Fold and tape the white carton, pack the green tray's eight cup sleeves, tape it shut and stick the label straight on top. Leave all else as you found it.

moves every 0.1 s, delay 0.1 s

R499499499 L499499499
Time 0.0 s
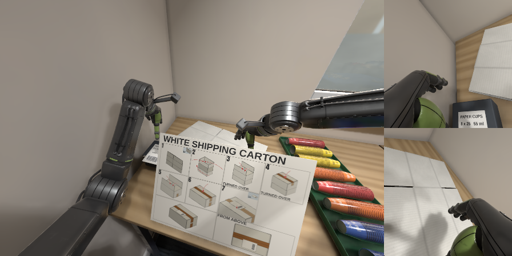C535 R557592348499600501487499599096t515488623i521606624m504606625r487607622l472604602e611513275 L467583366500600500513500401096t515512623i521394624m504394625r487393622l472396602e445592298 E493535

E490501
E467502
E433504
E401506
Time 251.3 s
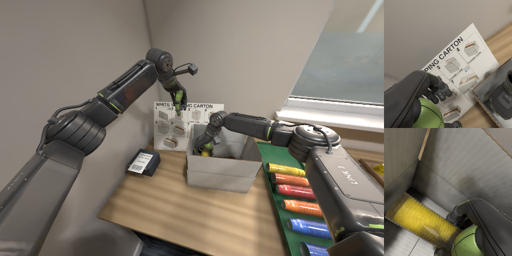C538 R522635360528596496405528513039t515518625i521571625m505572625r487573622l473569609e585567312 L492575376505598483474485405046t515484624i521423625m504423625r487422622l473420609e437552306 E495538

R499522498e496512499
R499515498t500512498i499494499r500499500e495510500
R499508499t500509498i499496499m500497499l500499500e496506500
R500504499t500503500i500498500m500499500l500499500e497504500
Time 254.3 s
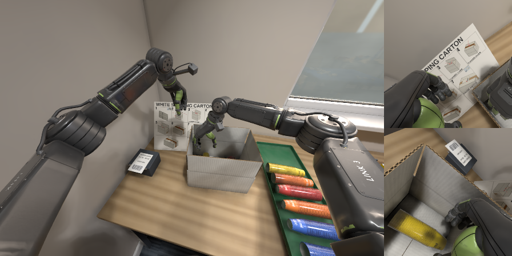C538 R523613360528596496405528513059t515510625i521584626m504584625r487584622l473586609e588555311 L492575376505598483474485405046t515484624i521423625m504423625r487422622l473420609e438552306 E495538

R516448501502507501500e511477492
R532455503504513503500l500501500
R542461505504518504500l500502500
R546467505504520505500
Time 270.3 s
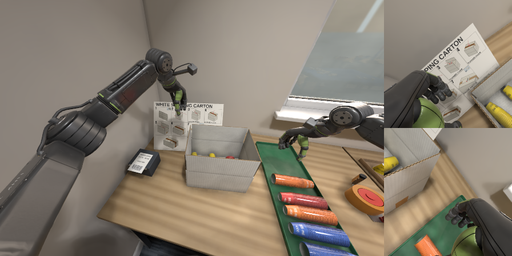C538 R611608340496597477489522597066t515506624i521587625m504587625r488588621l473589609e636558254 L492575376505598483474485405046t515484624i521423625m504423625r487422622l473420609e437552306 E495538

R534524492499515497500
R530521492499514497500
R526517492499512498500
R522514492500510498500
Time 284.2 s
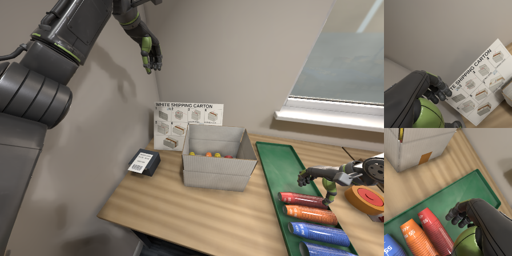C538 R617622308505597476480524595066t515506624i521587625m504587625r487588621l472589609e637557225 L469531375499600496473496404046t515484624i521423625m504423625r487422622l473420609e436527299 E495538

L497499498
L497499498
hold
L498499499
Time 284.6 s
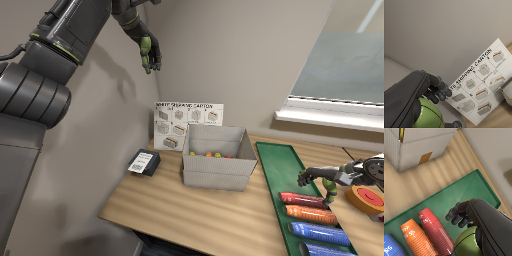C538 R617622308505597476480524595066t515506624i521587625m504587625r487588621l472589609e637557225 L468531375499600496473496404046t515484624i521423625m504423625r487422622l473420609e435527299 E495538

hold
hold
L499499498 B500501498
B501504488
B503509471
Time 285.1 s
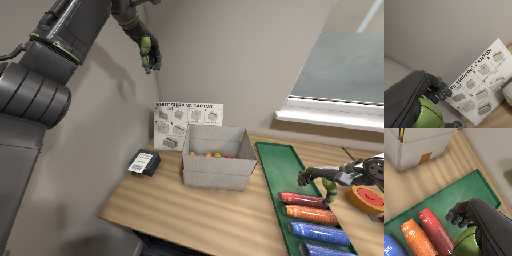C538 R617622308505597476480524595066t515506624i521587625m504587625r487588621l472589609e636557224 L468531375499600496473496404046t515484624i521423625m504423625r487422622l473420609e435527300 E495538

B505515455
B506519444
B506520437
B507521434
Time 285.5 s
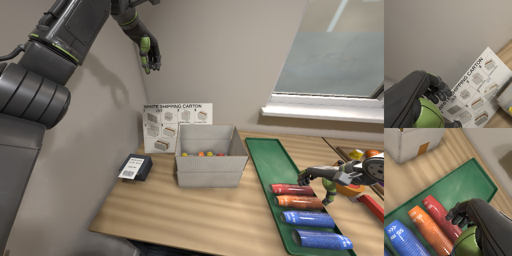C538 R617622308505597476480525595066t515506624i521587625m504587625r487588621l472589609e636557225 L468531375499600496473496404046t515484624i521423625m504423625r487422622l473420609e434527300 E495538

B507521435
B506519442
B505515453
B503510467
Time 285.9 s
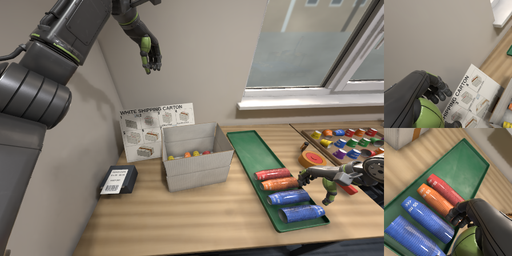C538 R617622308505597476480524595066t515506624i521587625m504587625r487588621l472589609e637557225 L468531375499600496473496404046t515484624i521423625m504423625r487422622l473420609e436527300 E495538

B502505483
hold
hold
hold
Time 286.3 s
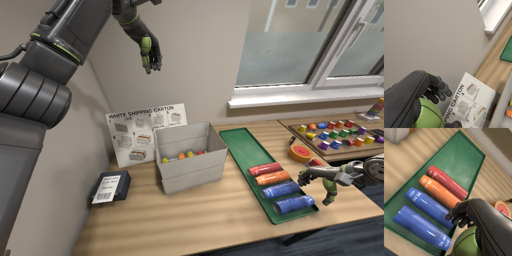C538 R617622308505597476480524595066t515506624i521587625m504587625r487588621l472589609e637557225 L469531375499600496473496404046t515484624i521423625m504423625r487422622l473420609e436527299 E495538

hold
hold
hold
hold
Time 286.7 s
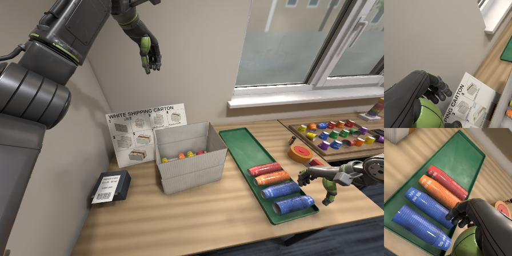C538 R617622308505597476480524595066t515506624i521587625m504587625r487588621l472589609e637557225 L468531375499600496473496404046t515484624i521423625m504423625r487422622l473420609e435527299 E495538

hold
R501512500497500500500t500502500i500498500r500498500l500498500
R502525502495501499500t500507500i500496500m500498500
R501533502t500501500i500499500m501500500
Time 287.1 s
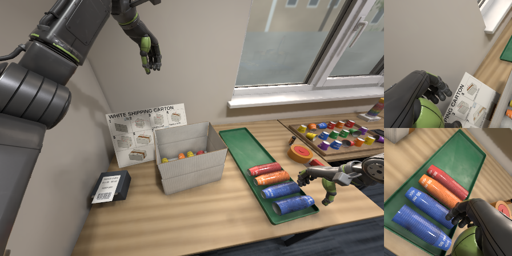C538 R618626309505596473481528594065t515507624i521586625m504587625r487587621l472588609e638557229 L468531375499600496473496404046t515484624i521423625m504423625r487422622l473420609e435527300 E495538

R499536500499500500500t500505500i500497500m500498500
R499534498t500498500i500500501
R500529498t500499500
R499523499i500501500
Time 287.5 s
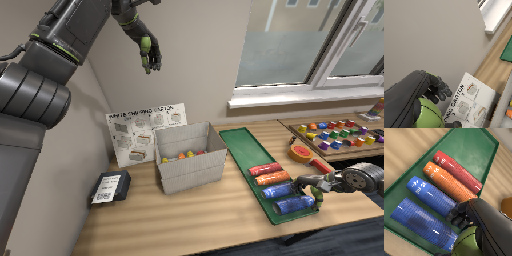C538 R618640309506595471481530594058t515511624i521584625m504585625r487586621l472587609e638557233 L468531375499600496473496404046t515484624i521423625m504423625r487422622l473420609e435527299 E495538

R499517499
R499510499
R499506499
hold
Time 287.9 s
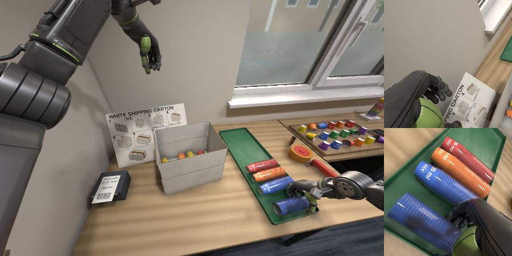C538 R618648309506596471481530594060t515509624i521585625m504585625r487586621l472587609e638558237 L468531375499600496473496404046t515484624i521423625m504423625r487422622l473420609e435527299 E495538

hold
hold
Rt500505500i500495500m500495500r500495500l500495500
hold
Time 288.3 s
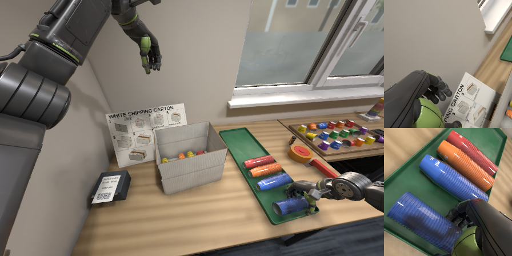C538 R618649309506596471481529594060t515509624i521585625m504585625r487586621l472587609e638558237 L468531375499600496473496404046t515484624i521423625m504423625r487422622l473420609e435527299 E495538

Rt500505500i500495500m500495500r500495500l500495500
Rt500504500i500495500m500495500r500495500l500495500
Rt500504500i500495500m500495500r500495500l500495500
Rt500499500i500499500m500495500r500495500l500495500
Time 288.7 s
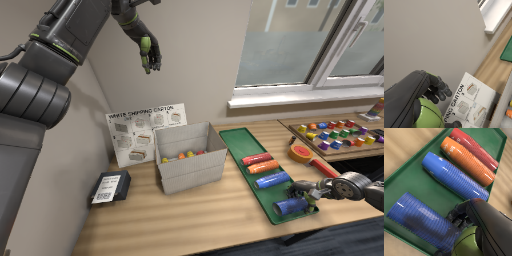C538 R618649309506596471481529594049t515514624i521578625m504578626r487579621l472579609e638558237 L468531375499600496473496404046t515484624i521423625m504423625r487422622l473420609e435527299 E495538

Rt500504500i500499500m500500499r500495500
Rt501509499i500497499m500500499
Rt501514498i500495499m500499499r500498500
Rt500512499
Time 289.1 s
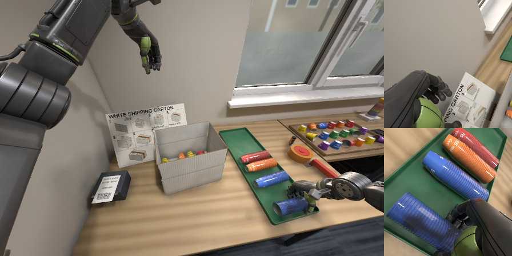C538 R618649309506596471481529594047t515515624i521577625m504578625r487575622l472576609e638558237 L468531375499600496473496404046t515484624i521423625m504423625r487422622l473420609e435527299 E495538

Rt500511499i500493500m500496500l500498500
hold
Ri500492499
Rt499510498i500493499
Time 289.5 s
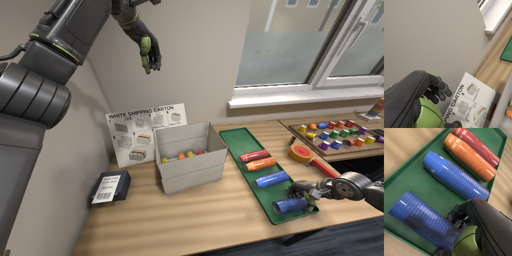C538 R618649309506596471481529594044t516517624i521577626m504576625r487575622l472574609e638558237 L468531375499600496473496404046t515484624i521423625m504423625r487422622l473420609e435527299 E495538

hold
hold
R499494499
R499487499
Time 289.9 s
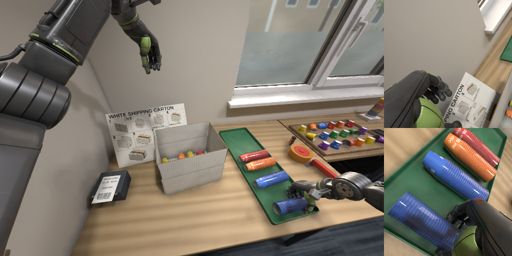C538 R618649309506596471481529594043t515518624i521576625m504576625r487574622l472574609e638558237 L468531375499600496473496404046t515484624i521423625m504423625r487422622l473420609e435527299 E495538

R499476499
R500466499t500509499r500498500 L498499498
R500456499e499499485
R497451501500499500500e499502487
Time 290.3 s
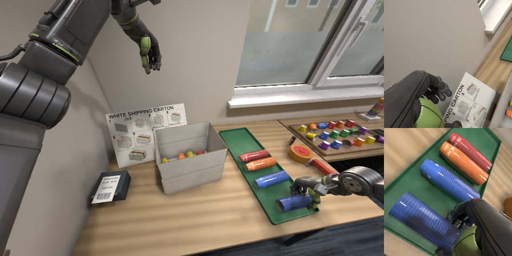C538 R618640309506596471481529594043t515518624i521576625m504576625r487574622l472574609e638557233 L468531375499600496473496404046t515484624i521423625m504423625r487422622l473420609e435527299 E495538

R485456511499491503500
R472463521498483506500r501497499
R465467527498480507500
R464468528499480506500
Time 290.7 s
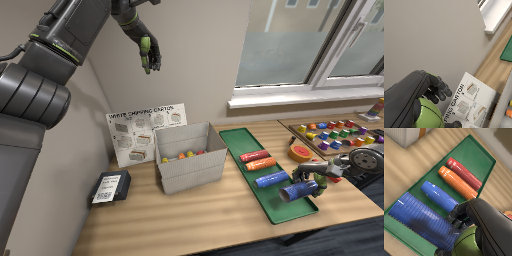C538 R610619316505596471464529589043t515518624i521575625m504576625r488574621l472574609e638559240 L468531375499600496473496404046t515484624i521423625m504423625r487422622l473420609e435527300 E495538

R464469528500479505500
R463470527501479505500
R461471527502480505500
R460473527502480504500
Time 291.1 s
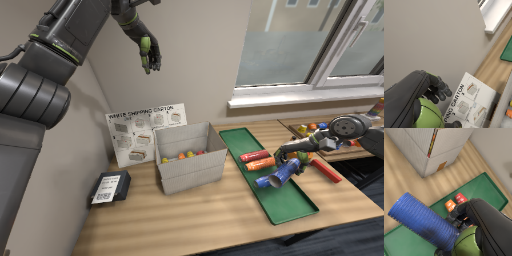C538 R594606328506596473436524572043t515518624i521575625m504576625r488573621l472574609e635559258 L468531375499600496473496404046t515484624i521423625m504423625r487422622l473420609e435527299 E495538

R458475527502479502500
R457477526503479501500e478494548
R455479525503480501500e475490546
R454481523503480500500e472492544
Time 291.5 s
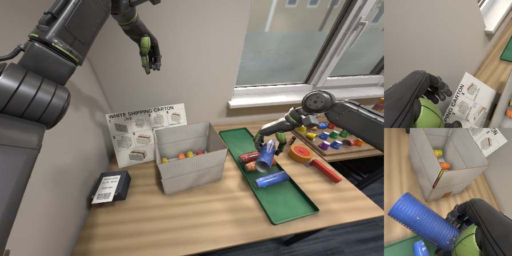C538 R576596340511597480415520549043t515518624i521575625m504576625r488573621l472574609e626556279 L468531375499600496473496404046t515484624i521423625m504423625r487422622l473420609e435527299 E495538

R452483521504480499500r500499500
R450486519504480498500
R449489518504481496500
R449491517504481495500
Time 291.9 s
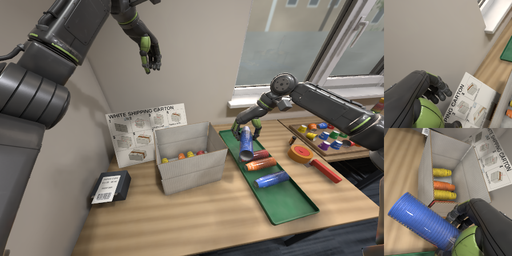C538 R558590349517598488405520525043t515518624i521575625m504576625r488574621l472574609e615554293 L468531375499600496473496404046t515484624i521423625m504423625r487422622l473420609e435527299 E495538

R449493515504482494500e453488532
R450495513503483494500
R454497510503485494500
R457499509502486493500
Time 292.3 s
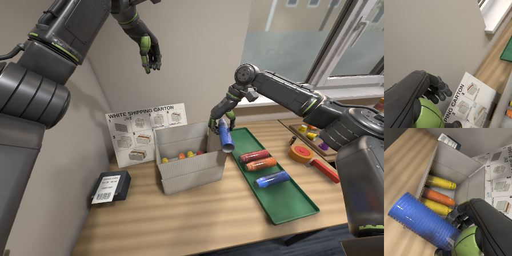C538 R534587358529596500404529497043t515518624i521575625m504576625r488574621l472574609e590549310 L469531375499600496473496404046t515484624i521423625m504423625r487422622l473420609e436526299 E495538

R462500507502488493500
R467501506502490494500
R473501505501492495500
R478500503501493496500
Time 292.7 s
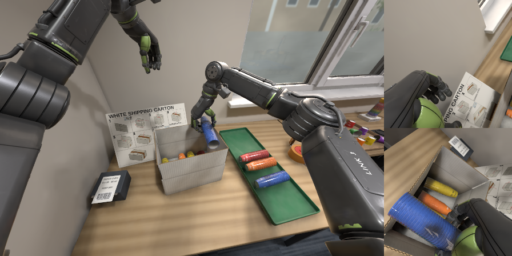C538 R518587362538592508410538481043t515518624i521575625m504576625r488574621l472574609e571547315 L469531375499600496473496404046t515484624i521423625m504423625r487422622l473420609e436526299 E495538

R487499501
hold
R501499499
hold
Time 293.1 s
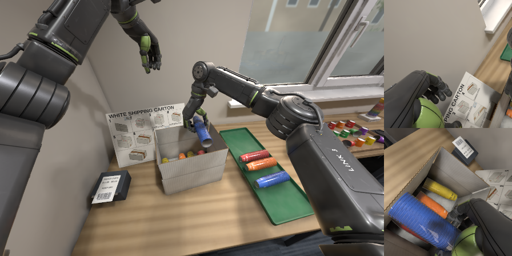C538 R513588363540591510412541477043t515518624i521575625m504576625r488574621l472574609e567547315 L469531375499600496473496404046t515484624i521423625m504423625r487422622l473420609e436526299 E495538

hold
hold
R501499499
hold
hold
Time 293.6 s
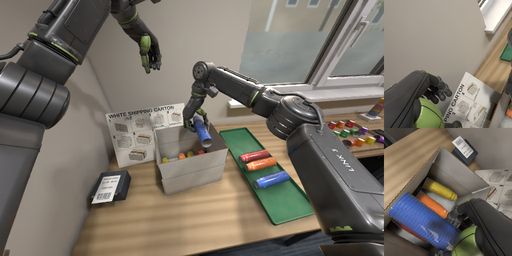C538 R514588363540591510412541478043t515518624i521575625m504576625r488574621l472574609e567547315 L468531375499600496473496404046t515484624i521423625m504423625r487422622l473420609e436526299 E495538

hold
R473512492499498503500e485505501
R446527486498497506500e469514503
R440539484498498507500t501510499m501498499e467524503
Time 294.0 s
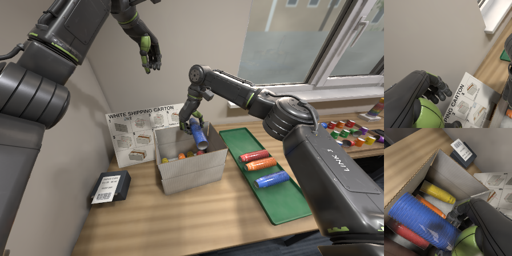C538 R502594360535593510410537475043t515518624i521575625m504576625r488574621l472574609e560550316 L469531375499600496473496404046t515484624i521423625m504423625r487422622l473420609e435527299 E495538

R448547485498500508500e475530501
R465554488499500506500
R483557493500500504500
R495560496
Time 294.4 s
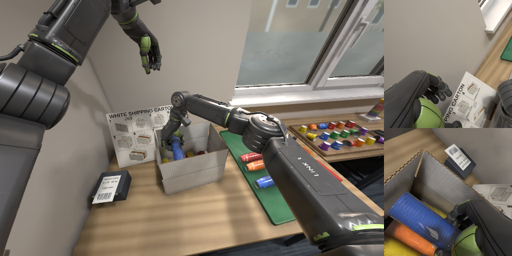C538 R486614356528596508408529474043t515518624i521575625m505576625r488574621l472574609e554560316 L469531375499600496473496404046t515484624i521423625m504423625r487422622l473420609e436527299 E495538

R500560498500500501500
R500545498e492523496
R500527499e494512497
R500515499
